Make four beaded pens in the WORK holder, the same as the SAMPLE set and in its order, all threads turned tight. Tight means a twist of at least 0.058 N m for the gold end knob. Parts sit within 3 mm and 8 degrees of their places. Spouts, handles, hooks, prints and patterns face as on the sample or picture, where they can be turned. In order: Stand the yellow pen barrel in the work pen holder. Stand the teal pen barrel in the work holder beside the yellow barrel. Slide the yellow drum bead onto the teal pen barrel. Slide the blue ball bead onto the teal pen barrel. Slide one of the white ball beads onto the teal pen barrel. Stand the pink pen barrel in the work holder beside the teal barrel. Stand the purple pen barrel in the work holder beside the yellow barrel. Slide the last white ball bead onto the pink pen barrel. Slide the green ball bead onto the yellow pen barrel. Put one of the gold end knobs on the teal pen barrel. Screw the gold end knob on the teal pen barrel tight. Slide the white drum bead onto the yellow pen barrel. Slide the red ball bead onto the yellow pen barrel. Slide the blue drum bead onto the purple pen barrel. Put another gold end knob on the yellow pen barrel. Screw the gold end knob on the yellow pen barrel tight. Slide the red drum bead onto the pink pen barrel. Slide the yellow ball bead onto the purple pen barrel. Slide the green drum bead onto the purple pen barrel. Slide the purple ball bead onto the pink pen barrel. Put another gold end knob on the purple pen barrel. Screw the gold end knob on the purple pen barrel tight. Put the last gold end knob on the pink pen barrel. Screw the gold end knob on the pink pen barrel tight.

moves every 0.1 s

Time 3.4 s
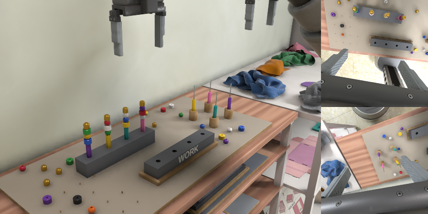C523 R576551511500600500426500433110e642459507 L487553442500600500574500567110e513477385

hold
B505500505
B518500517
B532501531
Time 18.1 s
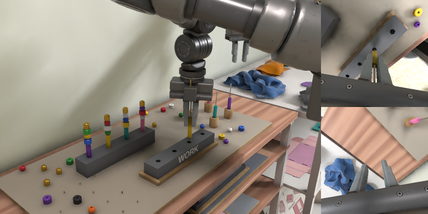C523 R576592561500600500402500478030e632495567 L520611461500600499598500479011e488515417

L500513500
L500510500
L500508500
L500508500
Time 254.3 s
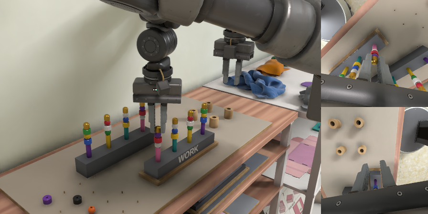C523 R555592499500600500585500448025e594503543 L497602436500600500401500514014e487510381

L500500500500518500500
L500500500500518500500
L501500500500520500500
L501500500500533500500e501496501
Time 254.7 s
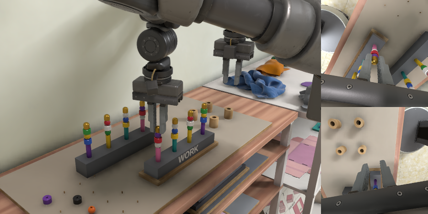C523 R555592499500600500585500448025e594503543 L497602436500600500410500543014e487510381

L500500500501544500500
L500500501500539500500
L500500500500494500500
hold
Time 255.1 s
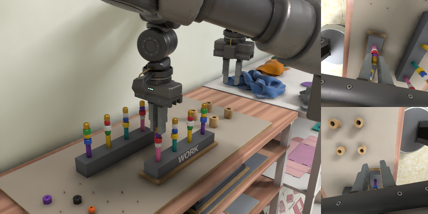C523 R555592499500600500585500448025e594503543 L497602436500600500421500562014e487509381

hold
hold
hold
L501499500500499500510
L500500500500495500509
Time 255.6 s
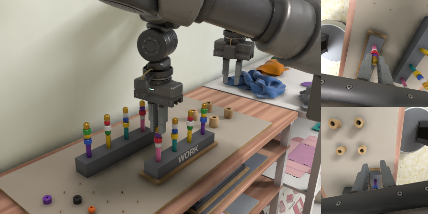C523 R555592499500600500585500448025e594503543 L498602436500600500420500560014e487510380

L500500500500481500500e501497502
L500500500500466500500
L501499501500459500500
L500500500500457500500
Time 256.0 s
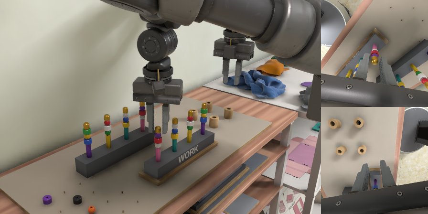C523 R555592499500600500585500448025e594503543 L498602436500600500401500515023e487510381

L500500500500457500500
L500500500500460500500e501498501
L500500500499474500500
hold
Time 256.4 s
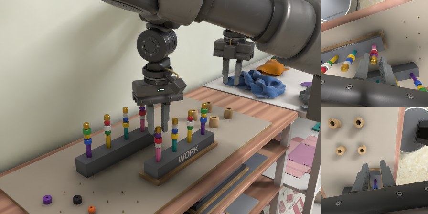C523 R555592499500600500585500448025e594503543 L497602436500600500405500469023e487509381

L501499500500499500500
hold
hold
L500500500500503500486
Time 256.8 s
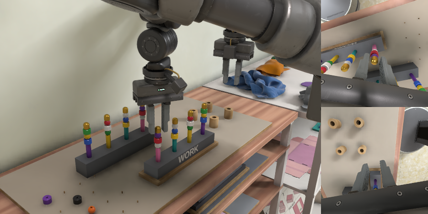C523 R555592499500600500585500448025e594503543 L498602436500600500405500469023e488509381

L500500500501507501500
L500500500501518501500
L500500500500529500500
L501500500499541500500
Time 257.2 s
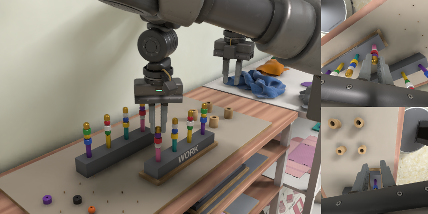C523 R555592499500600500585500448025e594503543 L497602436500600500400500501014e487510380

L501500500500548500500e501497501
L500500500500552500494
L500500500500551500500
L500500500500489500500e500500500
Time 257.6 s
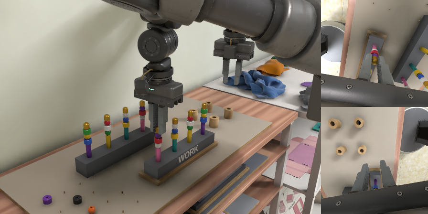C523 R555592499500600500585500448025e594503543 L497602436500600501421499561014e488509380

hold
hold
hold
hold
L500500500500508500500
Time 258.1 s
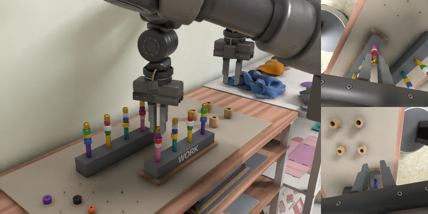C523 R555592499500600500585500448025e594503543 L497602436500600500407500538014e488509381

L500500500500516500500
L501500500500518500500
L501500500500517500500
L500500500500514500500
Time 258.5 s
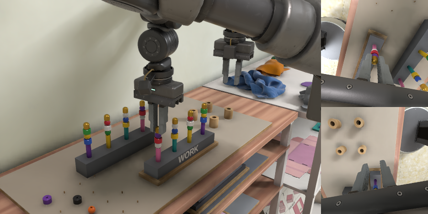C523 R555592499500600500585500448025e594503543 L498602436499600501419499559014e488509380

L500500500500510500500
L500500500500505500500
L500500500500502500500
hold
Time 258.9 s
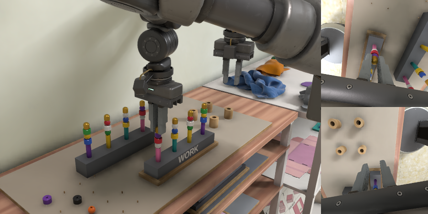C523 R555592499500600500585500448025e594503543 L497602436500600501425499566014e488510380

hold
L501500500500485500500
L501500500500471500500e500499500
L500500500500478500500
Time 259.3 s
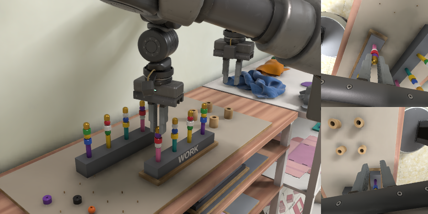C523 R555592499500600500585500448025e594503543 L498602436500600501411499545014e488510380

hold
hold
L500500500500500500500
L500500500500500500511
hold
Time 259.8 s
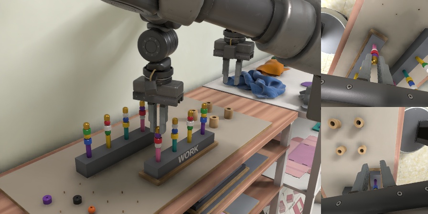C523 R555592499500600500585500448025e594503543 L497602436500600501410499543014e488509380

hold
hold
L501498500500500500535
L500492500
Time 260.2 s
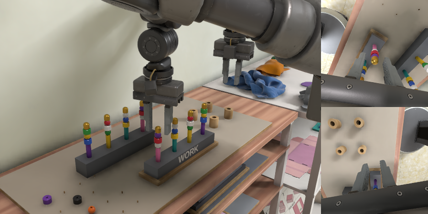C523 R555592499500600500585500448025e594503543 L498601436500600501410500543046e488509380

L498484498
L493478491
L487475484
L482475477
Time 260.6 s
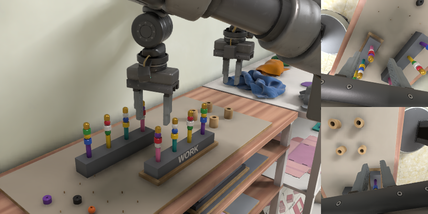C523 R555592499500600500585500448025e594503543 L493592432500600501410499543060e490506374

L479477474e511494472
L479481475
L482485478e509496480
L486492482e507496486
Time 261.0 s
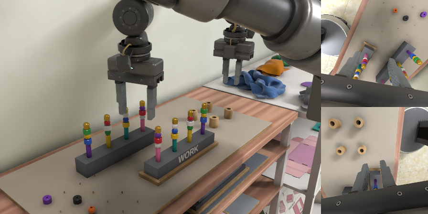C523 R555592499500600500585500448025e594503543 L485584422500600501410499543060e494505363

L490498488e505496492
L495501494
hold
hold
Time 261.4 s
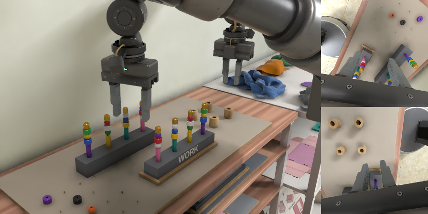C523 R555592499500600500585500448025e594503543 L482584419500600501410500543060e495504360

hold
hold
hold
hold
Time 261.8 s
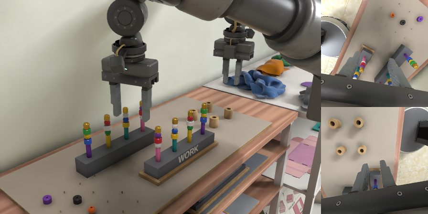C523 R555592499500600500585500448025e594503543 L483584419500600501410499543060e495504360

hold
hold
hold
hold
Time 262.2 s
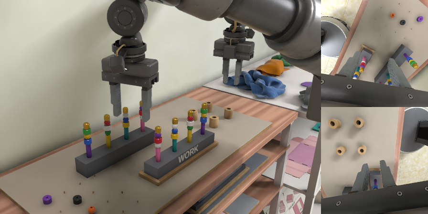C523 R555592499500600500585500448025e594503543 L483584419500600501410499543060e495504360

done
